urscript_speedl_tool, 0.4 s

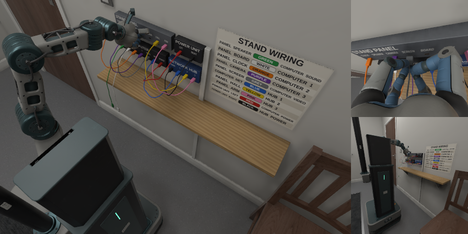R -183 648 964, 28 63 73, 22 69 -68, 8, tips 0 -13 158, 21 0 125, 0 13 160, -13 0 160. Base. Camera 1693, 0 80 61, 100 0 0

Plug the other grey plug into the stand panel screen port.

speedl(in_tool([0.012, -0.008, 0.017, 0.00, 0.00, 0.00]), a=5)
rq_move(255)
set_thumb([0.000, -0.003, -0.001])
set_index([0.000, 0.000, 0.000])
set_middle([0.000, 0.000, 0.000])
set_ring([0.000, 0.000, 0.000])
set_base([0.000, 0.000, 0.000])
